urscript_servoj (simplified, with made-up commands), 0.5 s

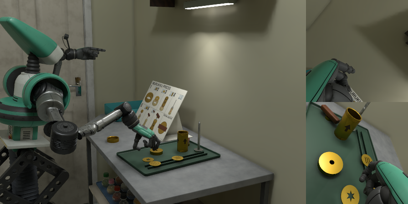R joints -26 66 30 130 -141 79 -120, 412 -425 895, 0 0 -100, 83 -56 0, 34, tips 15 13 109, 15 80 111, 6 44 74, -10 41 66, -21 39 60. L joints 49 38 1 138 37 -78 108, 488 182 1306, 64 -76 -8, -76 -64 -10, 72, tips 15 12 123, 16 -105 124, 6 -44 75, -10 -40 66, -22 -39 60. Torso joints 237. Base. Camera -367 -1594 1424, 56 80 -21, 82 -57 0
right: servoj([-0.4523, 1.1543, 0.5262, 2.2628, -2.4554, 1.3853, -2.0894])
right: rq_move(166)
right: set_thumb([0.015, 0.013, 0.109])
right: set_index([0.015, 0.080, 0.111])
right: set_middle([0.006, 0.044, 0.074])
right: set_ring([-0.010, 0.041, 0.066])
right: set_little([-0.021, 0.039, 0.060])
left: servoj([0.8585, 0.6687, 0.0146, 2.4138, 0.6451, -1.3682, 1.8852])
left: rq_move(64)
left: set_thumb([0.015, 0.012, 0.123])
left: set_index([0.016, -0.105, 0.124])
left: set_middle([0.006, -0.044, 0.075])
left: set_ring([-0.010, -0.040, 0.066])
left: set_little([-0.022, -0.039, 0.060])
set_torso([0.237])
set_base([0.000, 0.000, 0.0000])

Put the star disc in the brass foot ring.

right: servoj([-0.4531, 1.1479, 0.5348, 2.2439, -2.4604, 1.3736, -2.0978])
right: rq_move(165)
right: set_middle([0.006, 0.043, 0.074])
right: set_little([-0.021, 0.039, 0.059])
left: set_index([0.016, -0.106, 0.124])
left: set_middle([0.007, -0.043, 0.075])
left: set_little([-0.021, -0.039, 0.060])
set_base([0.000, 0.000, 0.0001])
